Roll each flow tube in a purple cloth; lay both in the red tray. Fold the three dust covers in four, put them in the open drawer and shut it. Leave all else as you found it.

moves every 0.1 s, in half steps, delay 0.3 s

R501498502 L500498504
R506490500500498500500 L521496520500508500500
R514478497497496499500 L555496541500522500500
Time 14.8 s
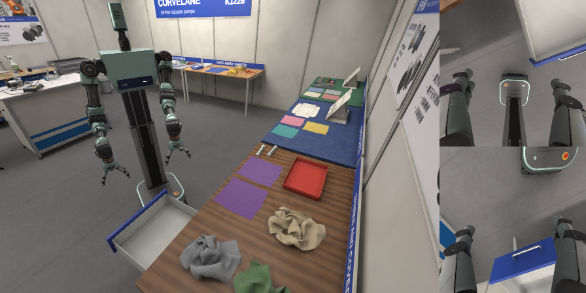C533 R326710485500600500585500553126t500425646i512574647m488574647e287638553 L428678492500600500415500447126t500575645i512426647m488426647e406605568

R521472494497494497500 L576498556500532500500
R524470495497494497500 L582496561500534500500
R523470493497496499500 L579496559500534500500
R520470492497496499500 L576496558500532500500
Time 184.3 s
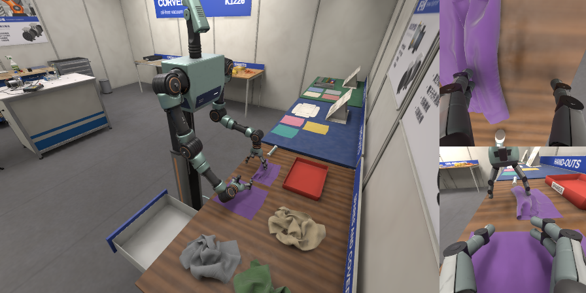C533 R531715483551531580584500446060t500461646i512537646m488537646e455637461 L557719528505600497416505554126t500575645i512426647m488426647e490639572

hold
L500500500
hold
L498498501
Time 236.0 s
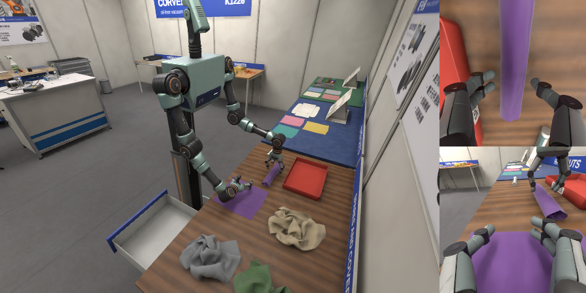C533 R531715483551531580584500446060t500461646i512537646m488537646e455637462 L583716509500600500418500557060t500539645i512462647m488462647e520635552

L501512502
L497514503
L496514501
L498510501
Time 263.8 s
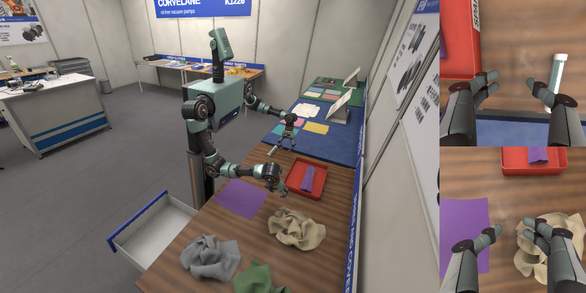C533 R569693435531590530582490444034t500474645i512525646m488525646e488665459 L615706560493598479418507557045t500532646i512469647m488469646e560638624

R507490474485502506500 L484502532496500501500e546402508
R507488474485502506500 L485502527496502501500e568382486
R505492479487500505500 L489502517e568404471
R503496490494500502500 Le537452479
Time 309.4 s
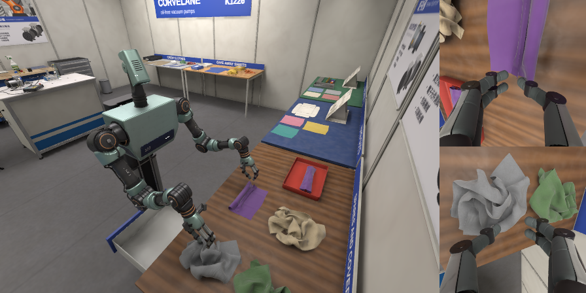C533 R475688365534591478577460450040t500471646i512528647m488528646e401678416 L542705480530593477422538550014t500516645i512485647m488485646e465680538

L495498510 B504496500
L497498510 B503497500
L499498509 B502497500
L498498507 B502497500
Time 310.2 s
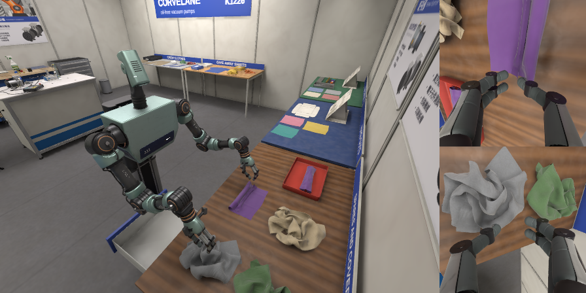C533 R476688360534592478577460450040t500471646i512528647m488528646e401678411 L542706480530593477422538549014t500516645i512485647m488485646e465678540

hold
hold
hold
L487504488495500491500t500495500i500506500m500505500
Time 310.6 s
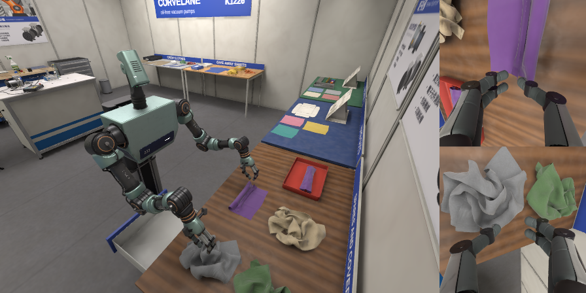C533 R476688360534592478577460450040t500471646i512528647m488528646e401678410 L542706480530593477422538549014t500516645i512485647m488485646e466678540

L475508475492500484500
L471510470491500482500t500495500i500506500m500505500
L471510469490500480500t500495500i500506499m500505500
L472510468490500480500t500495500i500506499m500505500
L473510470488500481500t500495500m500505500
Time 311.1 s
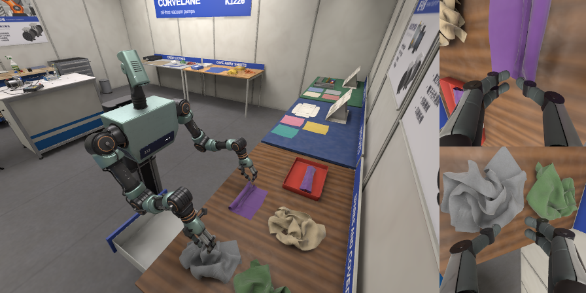C533 R476688360534592478577460450040t500471646i512528647m488528646e401678410 L540707477535590474424544548008t500513645i512488647m488488647e461680540

L473510470488498481500t500498499i500502499m500502499
L471510470490498480500t500494497i500505498m500505498
L471510470491500482500t500490495i500508497m500508497
L473510470489500483500t500488494i500509496m500509496
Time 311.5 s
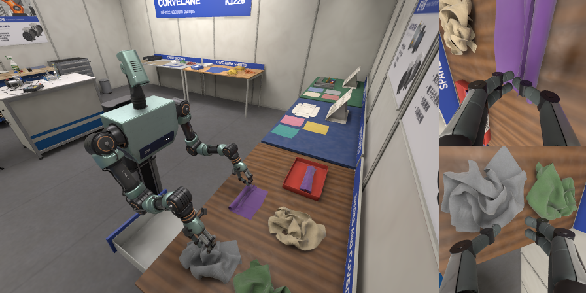C533 R476688360534592478577460450040t500471646i512528647m488528646e402678410 L534709470547582467431558544000t500507645i512495646m488494647e446685536

L473510470488500481500t500495498i500504499m500503499
L475510473491500482500t500500501i500501500m500499500
L483506485494500490500t500500501
Lt500499500
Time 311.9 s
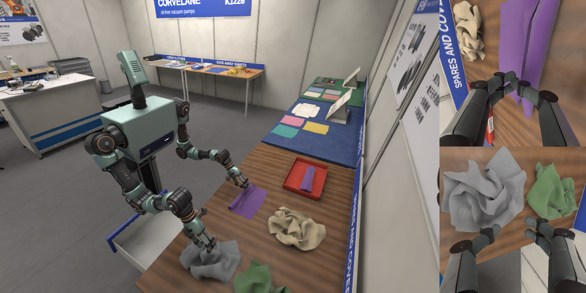C533 R476688360534592478577460450040t500471646i512528647m488528646e402678410 L529711463558572461440570539000t500504644i512497645m488497645e430687529

Lt500498499m500502500
hold
hold
hold
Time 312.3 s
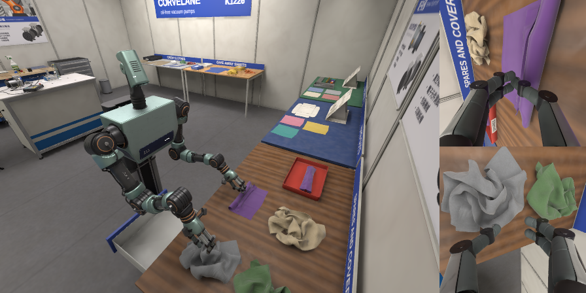C533 R476688360534592478577460450040t500471646i512528647m488528646e402678410 L525713459564564458446577535000t500505645i512496646m488495646e421686525

hold
hold
L498502501
L498508501
L496510501
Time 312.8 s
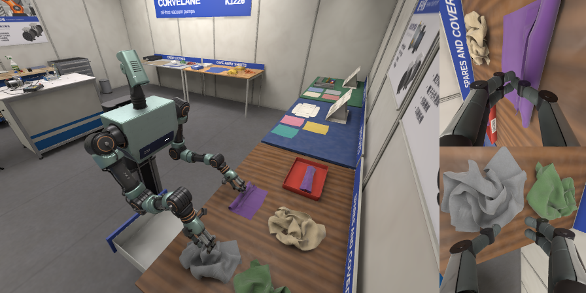C533 R476688360534592478577460450040t500471646i512528647m488528646e402678410 L525713459564564458446576535000t500505645i512496646m488496646e421686526

L495510504
L497508503
L498506501
L498506501
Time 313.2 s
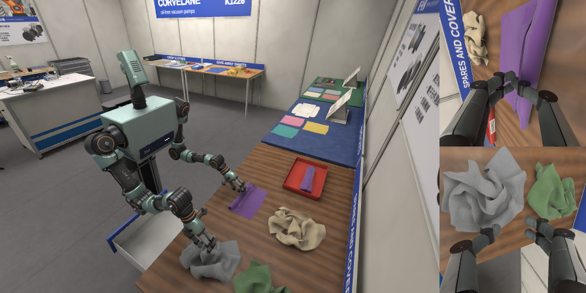C533 R476688360534592478577460450040t500471646i512528647m488528646e402678410 L525715459564565458446576535000t500505645i512496646m488496646e421686526

L498506501t500494497i500505498m500505498
Lt500490495i500509496m500508496
Lt500490495i500510496m500509496
hold
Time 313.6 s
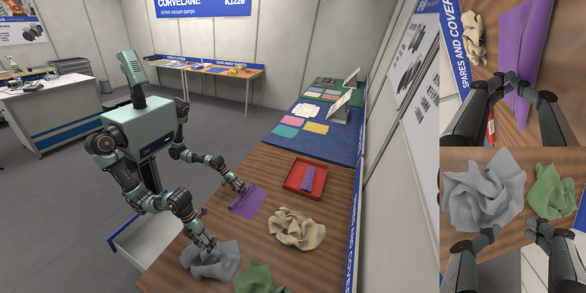C533 R476688360534592478577460450040t500471646i512528647m488528646e402678410 L525716460564564458446577535000t500504645i512496646m488496646e421686526

Lm500508496
Lm500508496
L502500499
L509500495
L513500490
L515500490
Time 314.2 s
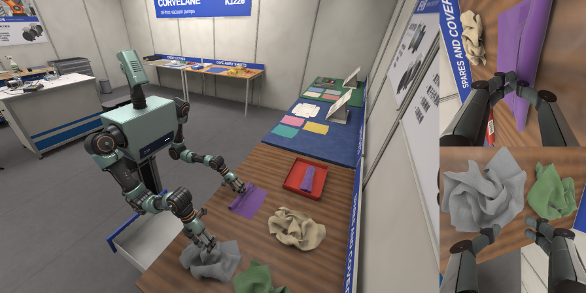C533 R476688360534592478577460450040t500471646i512528647m488528646e402678410 L525717460564564458446576535000t500502644i512497646m488497646e421686526

L513500490
L513500490
L514500492
L514498492t500491495
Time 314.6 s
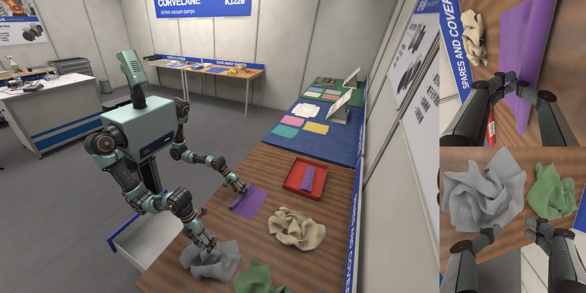C533 R476688360534592478577460450040t500471646i512528647m488528646e402678410 L528717458564564458446576535000t500502644i512497646m488497646e423686525

L513498490
L513500490
L513500490
L514500492
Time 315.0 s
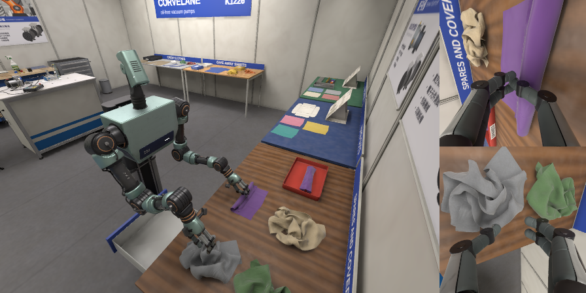C533 R476688360534592478577460450040t500471646i512528647m488528646e402678410 L531717456564565458446576535000t500502644i512497646m488497646e427687523

L514500492
L513498490
L513498490
L514500492
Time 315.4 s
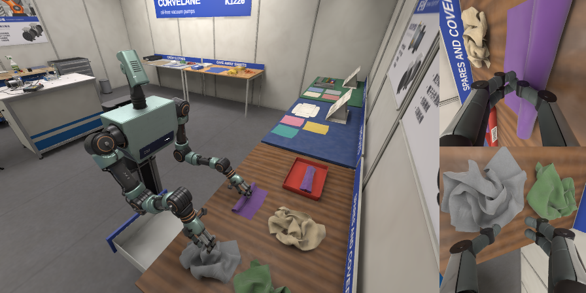C533 R476688360534592478577460450040t500471646i512528647m488528646e402678410 L534717454564565458446576535000t500502644i512497646m488497646e430687521

L514500492
L513502490
L513502490
L514504492
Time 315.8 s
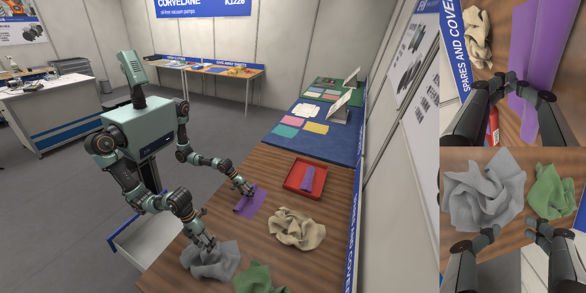C533 R476688360534592478577460450040t500471646i512528647m488528646e402678410 L537716451564565458446576535000t500502644i512497646m488497646e434687519

L516504492
L516504492
L514504492499500498500
L513504490
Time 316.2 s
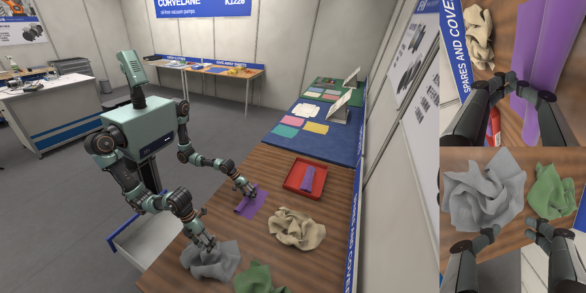C533 R476688360534591478577460450040t500471646i512528647m488528646e402678410 L540716449564565458446576535000t500502644i512497646m488497646e437686517

L515504490
L516504492
L514504492
L514504492
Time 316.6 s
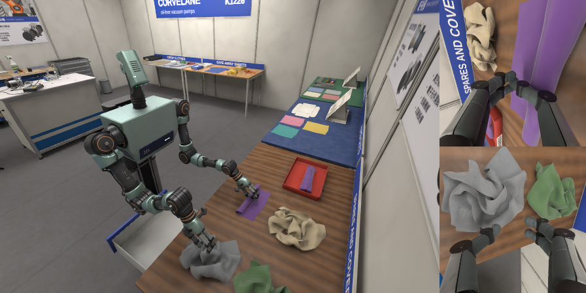C533 R476688360534591478577460450040t500471646i512528647m488528646e402678410 L544716447564565458446576535000t500502644i512497646m488497646e440686515

L509504495
hold
hold
hold
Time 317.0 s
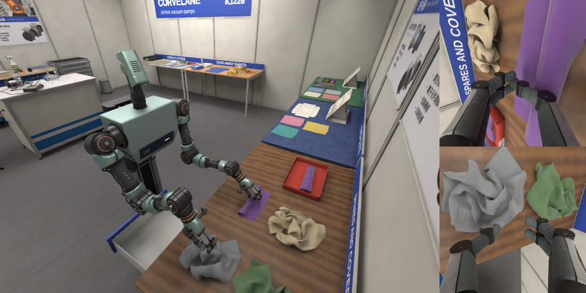C533 R476688360534592478577460450040t500471646i512528647m488528646e402678410 L547716445564565458446576535000t500502644i512497646m488497646e444685513

hold
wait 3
L499500503
L499494503
L500490500
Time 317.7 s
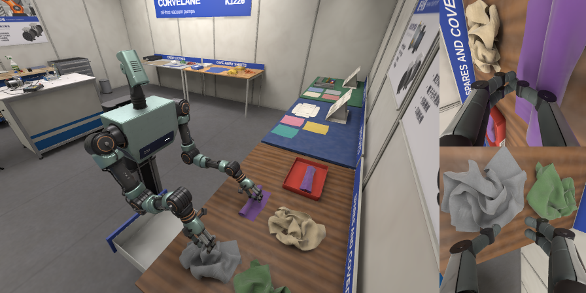C533 R476688360534592478577460450040t500471646i512528647m488528646e402678410 L548716445564565458446576535000t500502644i512497646m488497646e444685513

L500488500
L498486501
L497486503
L485492510
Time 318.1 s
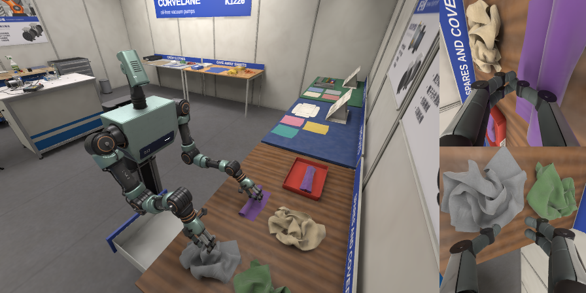C533 R476688360534592478577460450040t500471646i512528647m488528646e402678410 L548715445564565458446576535000t500503644i512498646m488497646e444685513

L472496517t500497499i500503499m500503499
L468498521t500501501i500501500m500501500
L466498522t500501500i500500499m500499500
L466498522i500500499
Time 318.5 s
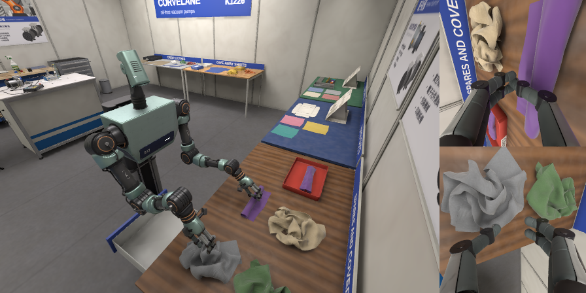C533 R476688360534592478577460450040t500471646i512528647m488528646e401678410 L546714446564564458446576535000t500503644i512498646m488497646e443686513

L469498521
L481498512t500499499m500502499
Li500502500
hold
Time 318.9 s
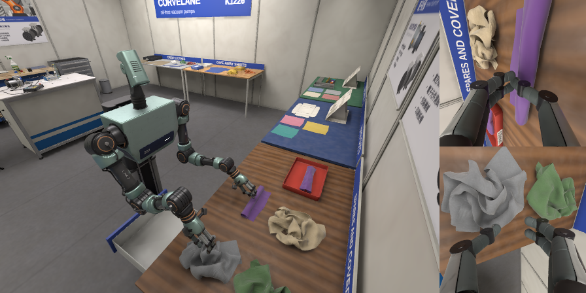C533 R476688360534592478577460450040t500471646i512528647m488528646e401678410 L539713451564564458446577535000t500504644i512496646m488496646e436687517

hold
Lt500498500
L500498500i500501499
L507500495
